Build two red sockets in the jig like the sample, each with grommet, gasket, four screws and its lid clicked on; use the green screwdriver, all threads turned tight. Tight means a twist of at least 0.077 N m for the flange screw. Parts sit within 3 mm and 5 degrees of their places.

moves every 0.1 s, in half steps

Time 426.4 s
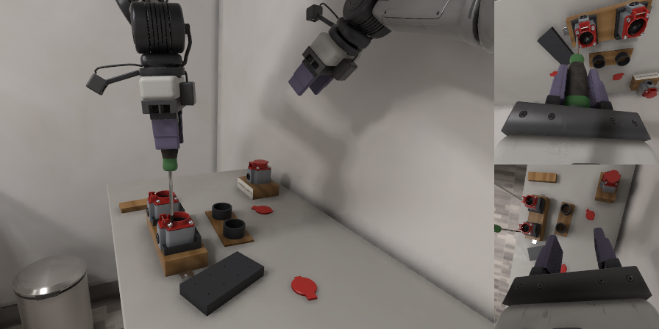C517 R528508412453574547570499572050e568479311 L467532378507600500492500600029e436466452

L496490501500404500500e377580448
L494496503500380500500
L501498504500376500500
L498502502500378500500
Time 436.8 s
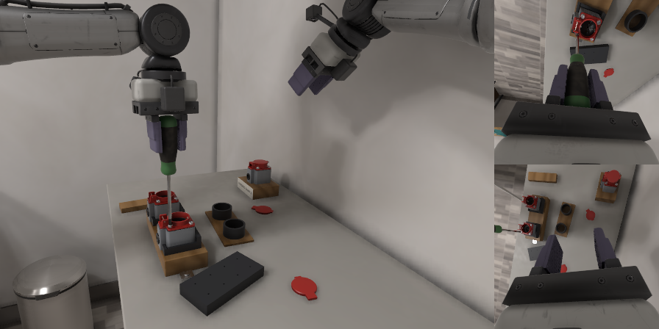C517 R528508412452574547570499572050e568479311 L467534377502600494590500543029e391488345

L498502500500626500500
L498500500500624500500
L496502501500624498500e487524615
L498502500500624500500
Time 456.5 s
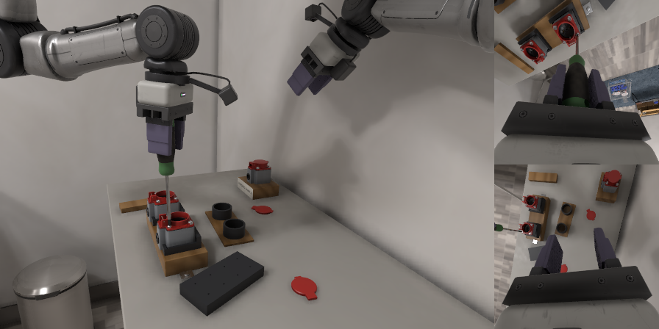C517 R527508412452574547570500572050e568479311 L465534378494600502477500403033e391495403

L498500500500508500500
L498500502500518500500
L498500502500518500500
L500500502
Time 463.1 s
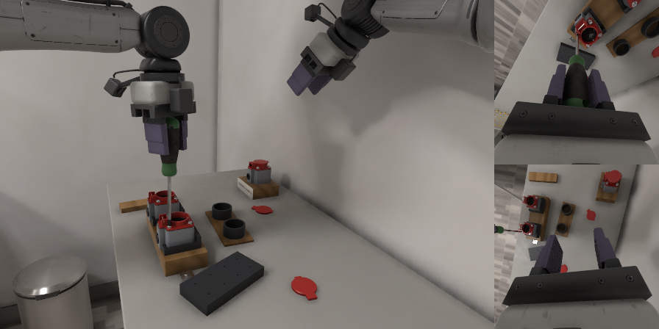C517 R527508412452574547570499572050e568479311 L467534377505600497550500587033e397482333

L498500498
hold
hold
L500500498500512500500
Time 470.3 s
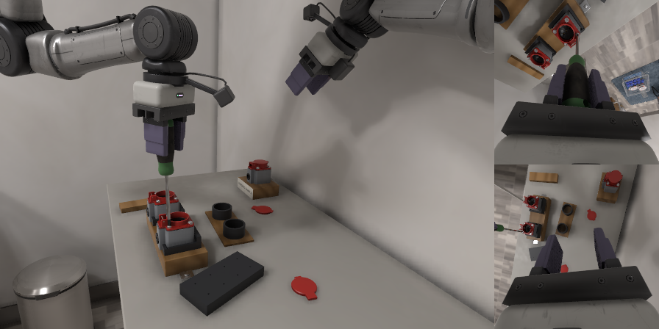C517 R526508412452574547570499572050e567479311 L465535378494600503459500409033e392494407

L500500498500518500500
L500500498502518500500
hold
hold
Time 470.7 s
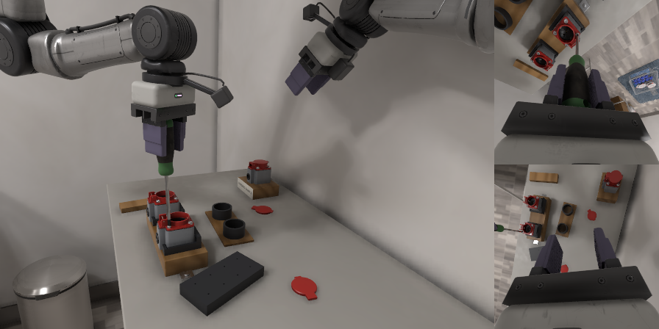C517 R526508412452574547570499572050e567479311 L465535378495600504452501412033e393494409

L502500502498532500500
L502500502500560500500
L502500502500572500500
L500500500500492500500
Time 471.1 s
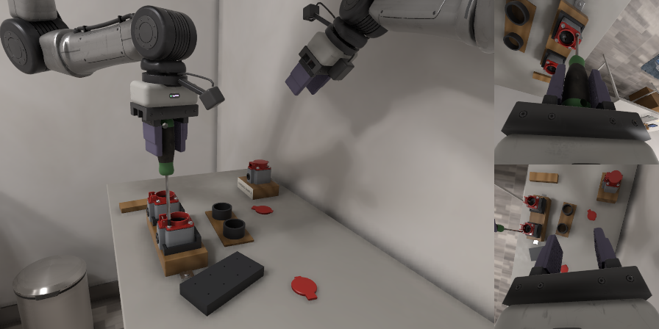C517 R526508412452574547570499572050e567479311 L465535378496600505428500431034e395492415

hold
L498500498
R500500500
hold
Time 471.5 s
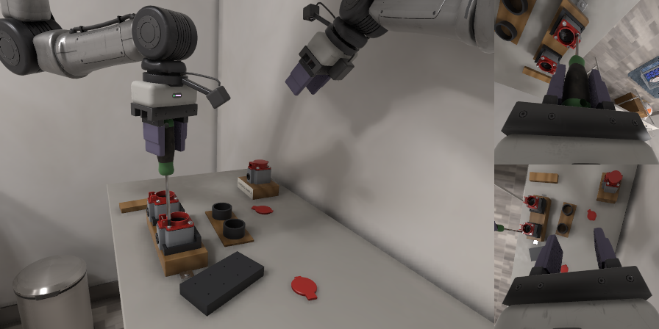C517 R526508412452574547570499572050e567479311 L465535378495600504441500420034e394493411

hold
L500500500500506502500
L500500500500516502500
L500500500500518502500
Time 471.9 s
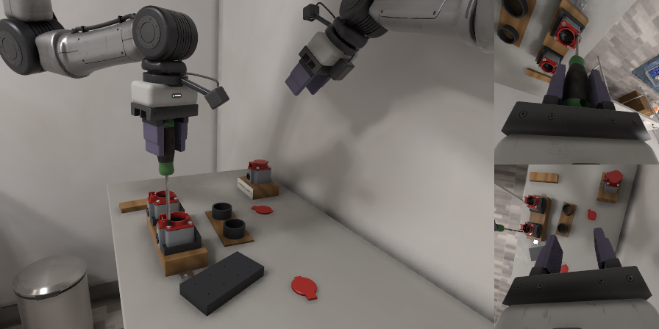C517 R526508412452574547570499572050e567479311 L465535378495600504436500423034e394493412

hold
hold
L498498500
L498492500500500500500
L498486500500492500500
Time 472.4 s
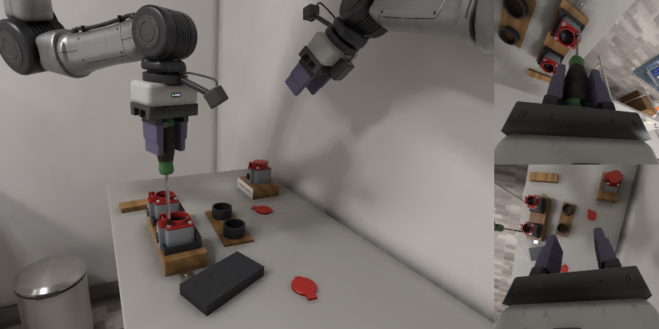C517 R526508412452574547570499572050e567479311 L465534378495600504435500424034e394493413

L500484498500480502500
L502492498500466502500
R500500500 L500496498500452500500
L500496498500438500500
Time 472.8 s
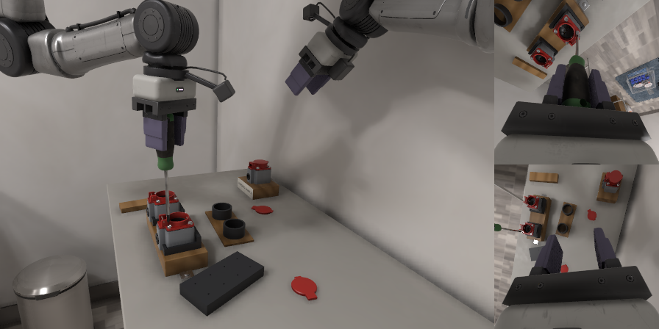C517 R526508412452574547570499572050e567479311 L465532378494600503459500409034e393494408

L500496498500416500500
L502498498502394500500e476508421
L499500496502382500500
L499500496500380500500
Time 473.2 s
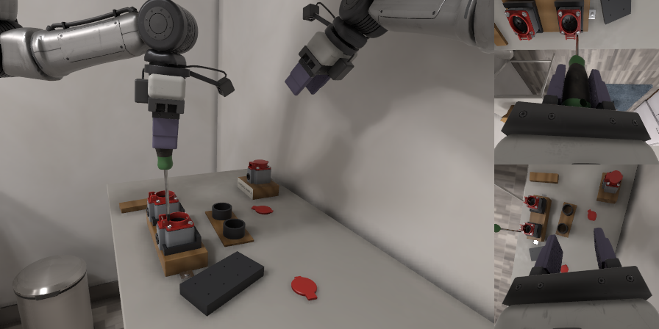C517 R526508412452574547570500572050e567479311 L465532378493600499524500403034e388495391

L501500496500380500500
L502500498500380500500
L504500497502380500500e497486397
L502500500502380500500
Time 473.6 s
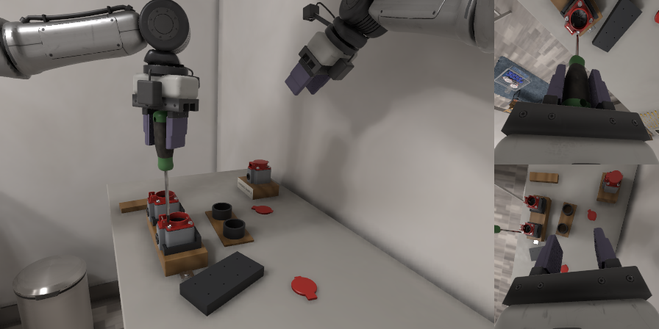C517 R526508412452574547570500572050e567479311 L466532377497600493594500466034e386494369

L504500499502380500500
L504500499500380500500e518472392
L504500499500380500500
L504500501502380500500
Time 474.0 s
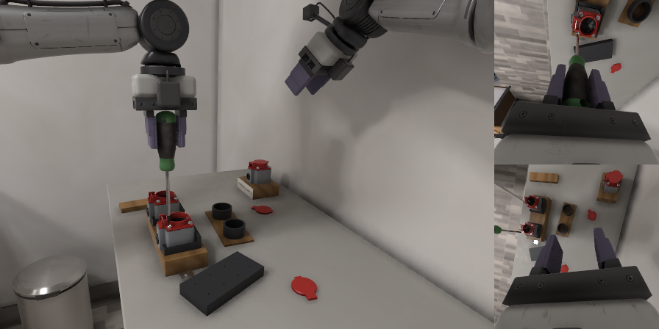C517 R526508412452574547570500572050e567479311 L466532377503600494586501551034e390488347

L504500501502380500500e545452396
L502498502500382500500
L503498504500384500500e563444410
L502500502502390500500e560448426
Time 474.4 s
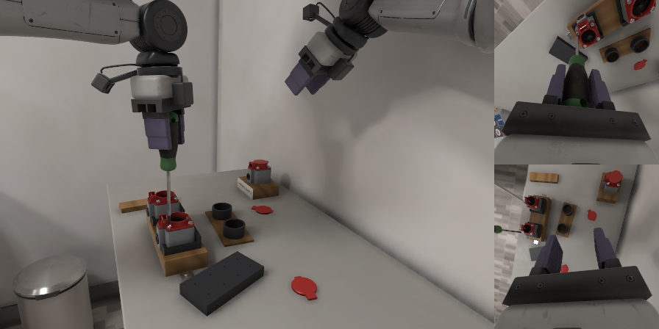C517 R526508412452574547570500572050e567479311 L466532377507600498518501598034e402477326

L502500502502426500500e534468460
L500498502500470500500
hold
hold
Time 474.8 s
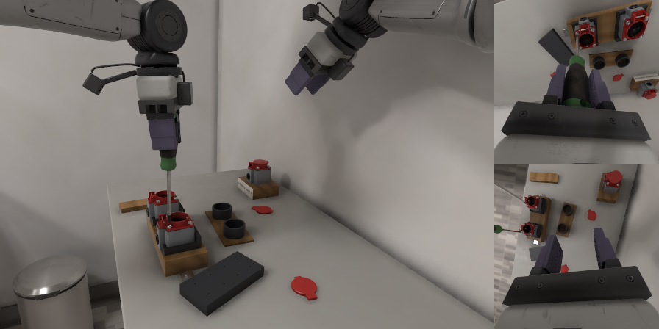C517 R526508412452574547570499572050e567479311 L466532378507600500496500600034e406473321

R502514498 L502492500
R502530498 L502486502500504500500
R503546495 L509480507500518498500
R505554495 L516478514499534494500
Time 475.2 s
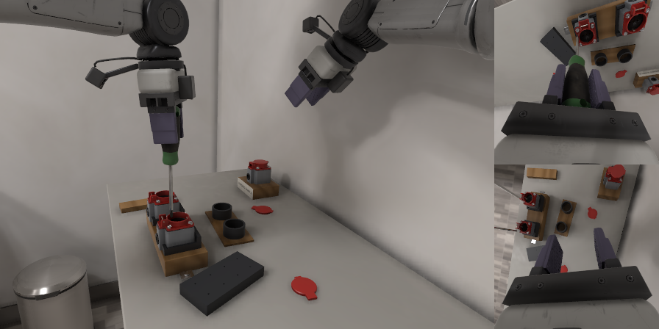C517 R527515411452574547570500572050e567479310 L468529378508600499504500600034e406473321

R506548497 L528482526497554490500e491548558
R504536497 L537490533496570488500e493564584
R502520500 L544498540498582486500e493568602
L546502539497588482500e494564610
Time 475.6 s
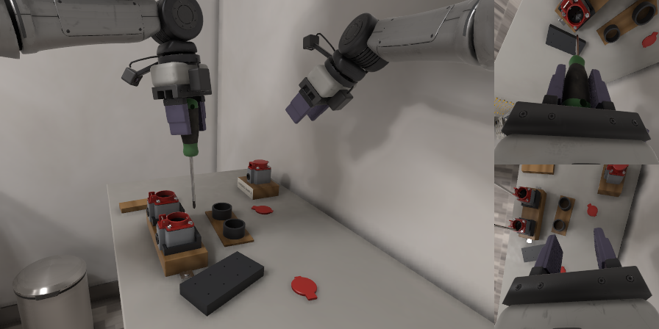C517 R527521410452574547570499572050e566479309 L474527384513599493547500589034e404485337

L547504541499590478500e497556614
L547504541502590475500e499548615
L546504539504588473500e500538617
L546504539506588473500
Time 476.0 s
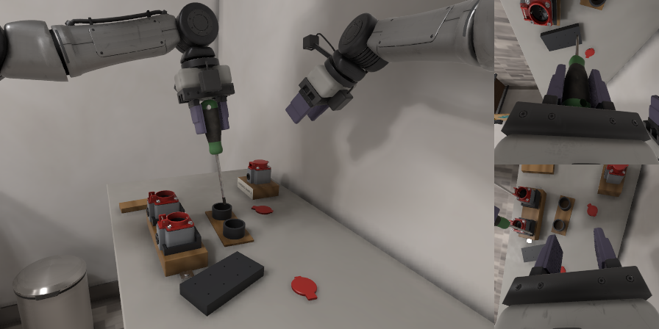C517 R527521410453574547570499572050e566479309 L485528394522596481593485535034e404495361

L549504541508588471500
L549504541509586468500
L547504541509584466500
L547504541510582462500
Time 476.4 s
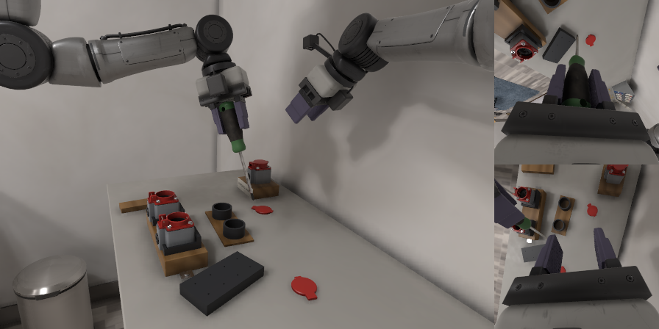C517 R527521410453574547570499572050e566479309 L495529402529591471589463474034e406499384

L547504541514582459500
L547502541516582459500
L547502541518580457500
L547502541519578455500
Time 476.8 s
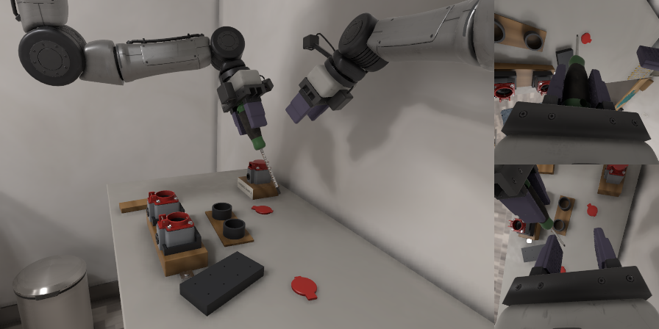C517 R527521410453574547570499572050e566479309 L504530410535586464552450431034e409497405

L546504539521576452500
L546504539521574452500
L544502540521568454500
L538500535520560459500
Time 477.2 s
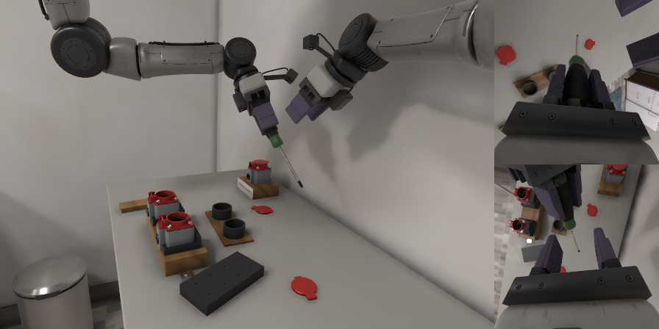C517 R527521411453574547570499572050e566479309 L514531419542579455486456411034e415492419

L526500524515544467500
L516500514511528478500
L509500507506512489500
hold
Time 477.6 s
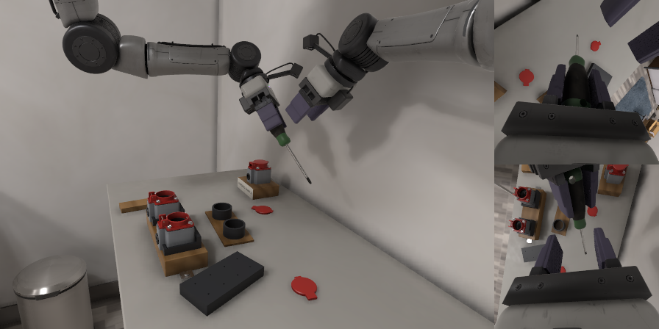C517 R527521410452574547570499572050e566479309 L518531422545576452465466413034e418490424

hold
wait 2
R497510507
R492522511
R487536520
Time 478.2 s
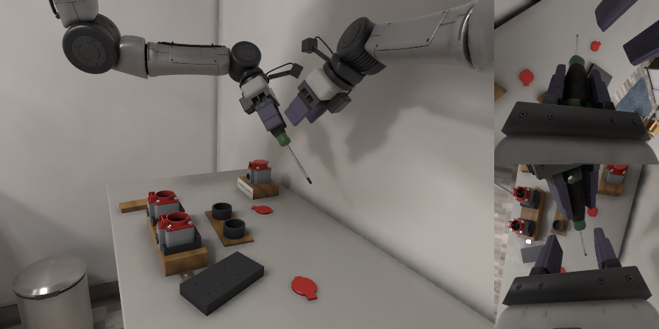C517 R527524412452574547570500572050e565480310 L518531422545576453465466413034e418490424

R484544525498498500500
R482546525498498498500e472526529
R481542523e469524525
R481536519
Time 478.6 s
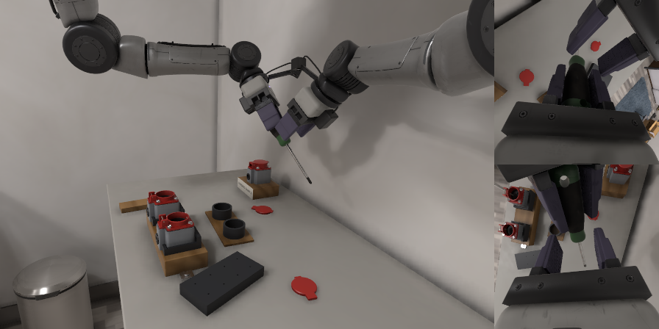C517 R523533417452575546569500572050e559485316 L517531422544576453465466413034e418490424

R485530519
R486522514
R489516510
hold
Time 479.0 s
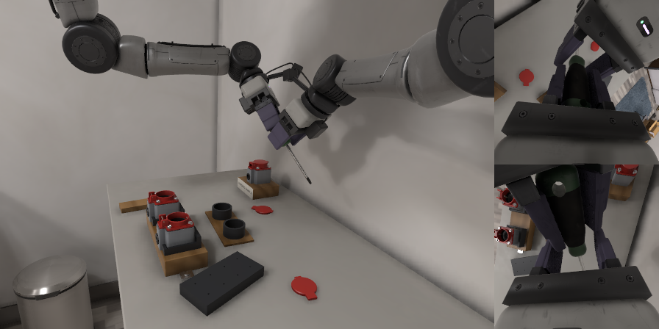C517 R520538420452575546569500572050e556488319 L517531422544576453465466413034e418490424

R500502502
hold
R500500500500500500460
R500500500500500500460
R500500498500500500460
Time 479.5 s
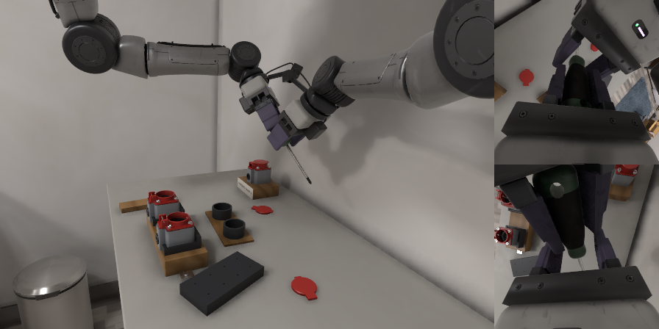C517 R520538420453575546569500572050e556488320 L517531422545576453465466413034e418490424

hold
R500500500500500500460
R500500502500500500467
hold
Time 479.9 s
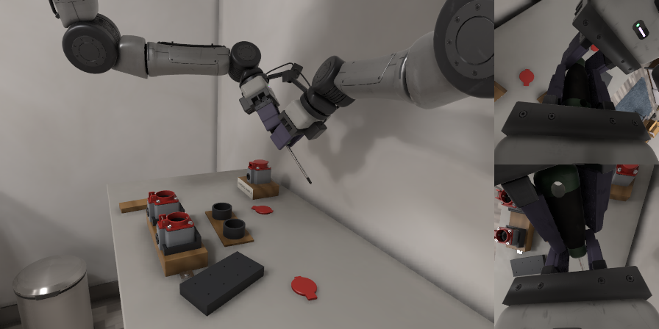C517 R520538420453575546569500572028e556488320 L517531422545576453465466413034e418490424

R500500500
hold
hold
L500500500498500500515
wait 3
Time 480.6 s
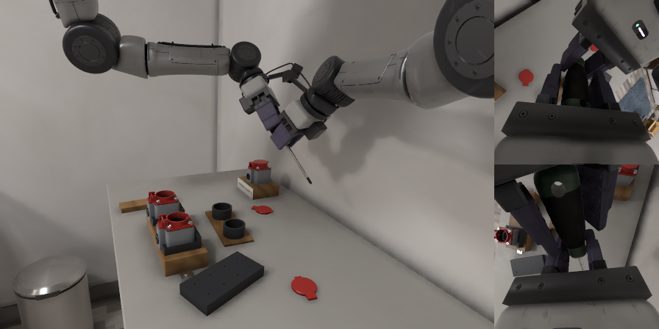C517 R520538420453575546569500572028e556488320 L517531422544576452465465413048e418490424

hold
hold
L495492505
L488480512
L478462526
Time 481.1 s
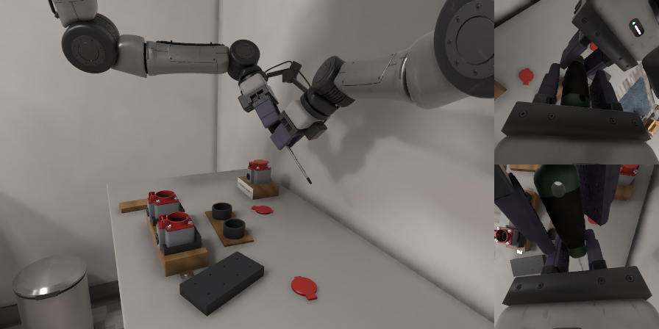C517 R520538420453575546569500572028e556488320 L517530422544576452465465413049e417490425

L469446537
L465442538
L472454529
L482472517
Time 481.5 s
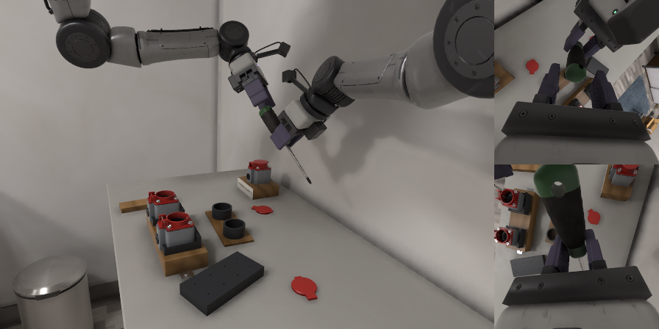C517 R519538420453575546569500572028e556488320 L510519430545576452465465413049e411487430

L493488507
hold
hold
R505516495495500497500
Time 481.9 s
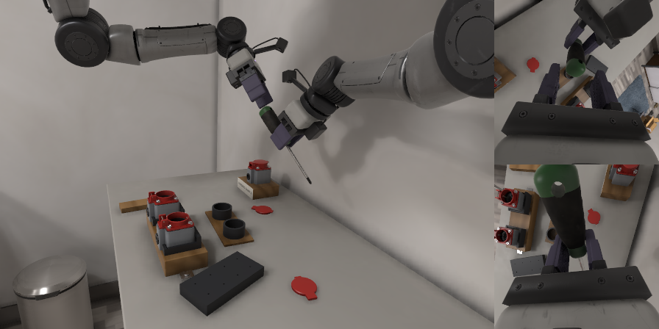C517 R520538420453575546569500572028e556488320 L509517431544576452465465413049e410487431

R512536488490500489500
R521564477483498480500
R529588467476498473500
R537608462469498466500e479514521
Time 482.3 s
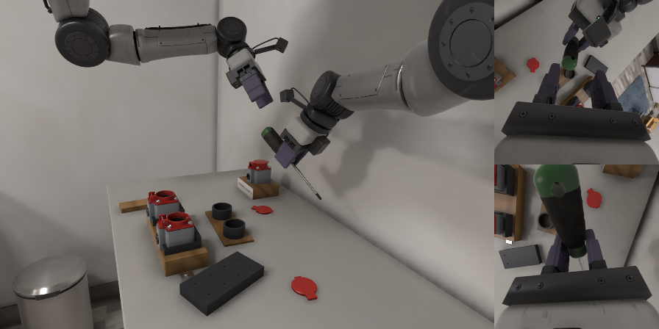C517 R524551415462585536568499573028e555489321 L509517431544576452465465413049e410487431

R538618458466498463500e472518529
R540620456466496463500e471518537
R542616455466496465500
R537604462469498468500
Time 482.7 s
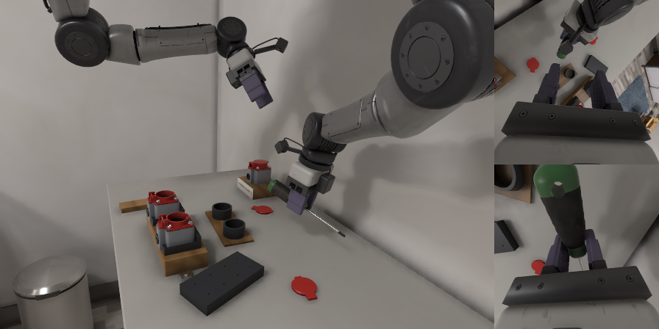C517 R532576406486598513566500575028e549493329 L509517431544576452465465413049e410486431

R528588471476498473500
R517564481485498484500
R510542488493500491500
R505522495
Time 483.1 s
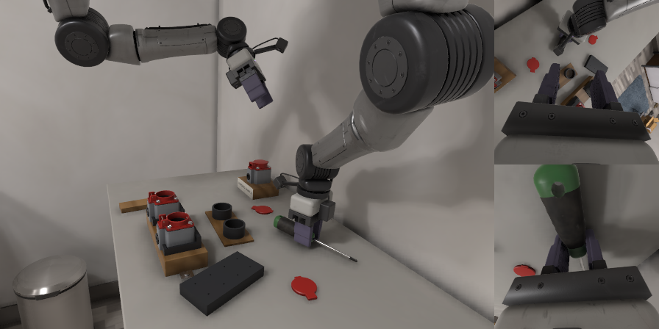C517 R537591402499600500566500575028e545495337 L509517431544576452465465413049e410486431

hold
R498502502
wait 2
R500500500
hold
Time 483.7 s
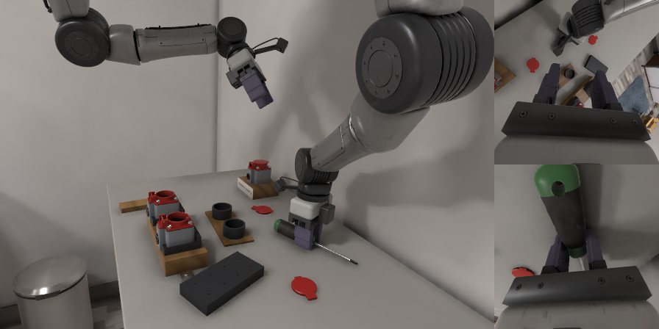C517 R537592402500600500566500575028e545495338 L509517431544576452465465413049e410486431

R498500500
hold
R498500500500500500521
hold
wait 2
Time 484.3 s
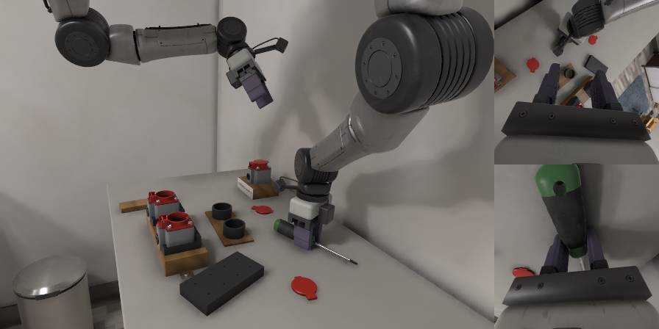C517 R536592402500600500566500575035e544495338 L509517431544576452465465413049e410486431

hold
hold
hold
hold
R500494500
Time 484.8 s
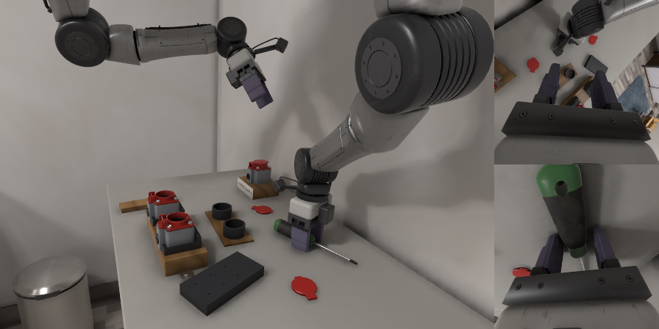C517 R536592402500600500566500575049e544495338 L509517431544576452465465413049e410486431

R502486500
R502472500
R500460498498496500500
R499454492498484500500
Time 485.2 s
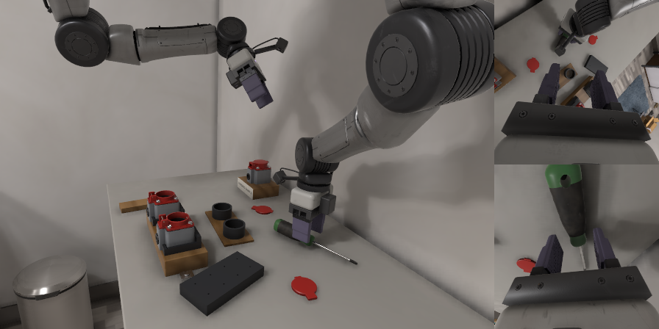C517 R536586402500600500565500576049e546494335 L509517431544576452465465413049e410486431

R498456484500470500511
R494468473500450500500
R490480461500432500500
R489490457500420500500
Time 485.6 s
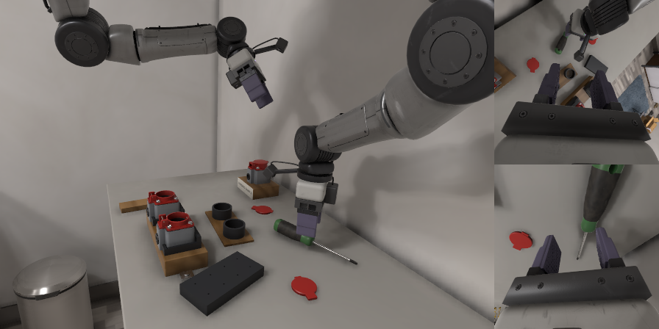C517 R535579395500600500529500596060e555491329 L509517431544576452465465413049e410486431

R491498455500414502500
R491502453500412502500
R491504453500410500500
R489506453500410500500
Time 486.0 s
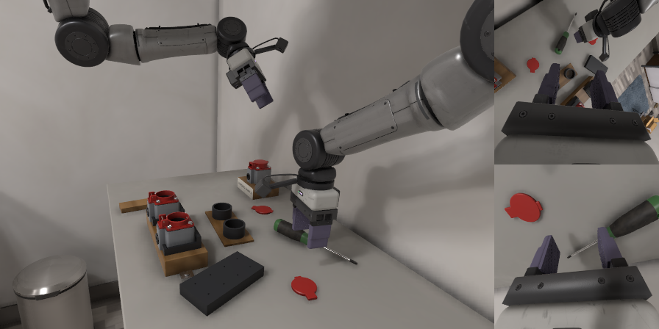C517 R533579385500600500465500594060e566486328 L509517431544576452465465413049e410486431

R489510453500412500500
R489514453500412500500e525486506
R489516453498412500500e520488509
R489518453498412500500e520490511
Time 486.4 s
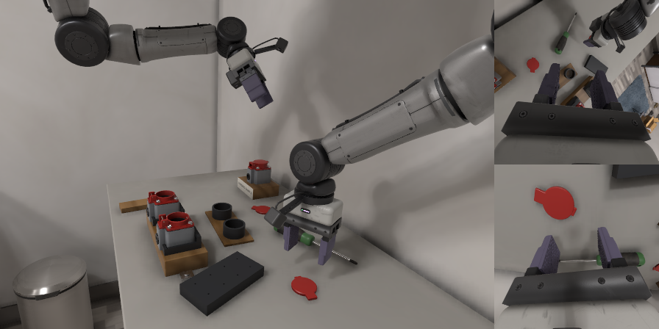C517 R530582375500600499416501554060e572483330 L509517431544576452465465413049e410486431

R489518455500412500500
R491516457500420500500
R492514463500430500500
R494510475500450500500
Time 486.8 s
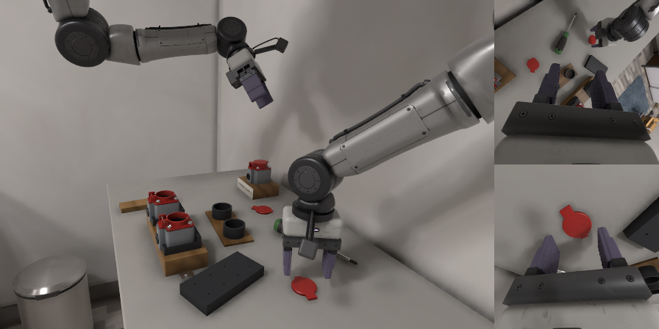C517 R529585367501600500400501502060e575481333 L509517431544576452465465413049e410487431

R495506483500468500500
R497502492500484500500
hold
R500500500
hold
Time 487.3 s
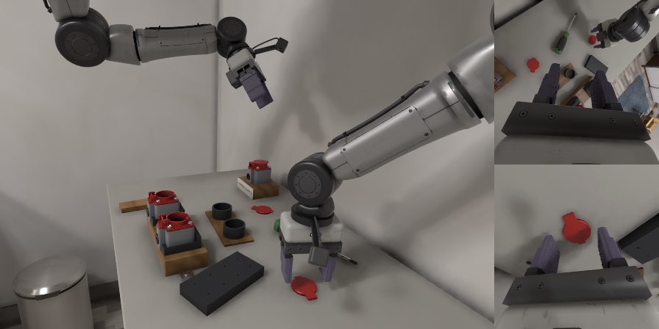C517 R528586365501600500400501491060e575481334 L509517431544576452465465413049e410486431

R500504500
R500516500
R500528502
R500530502
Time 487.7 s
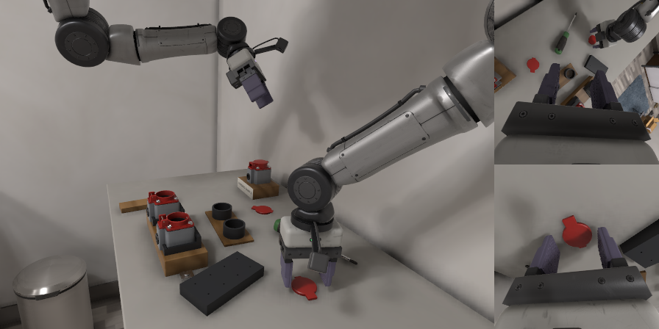C517 R528589365501600500400501492060e574482334 L509517431544576452465465413049e410486431

R500522500
hold
hold
R500500500
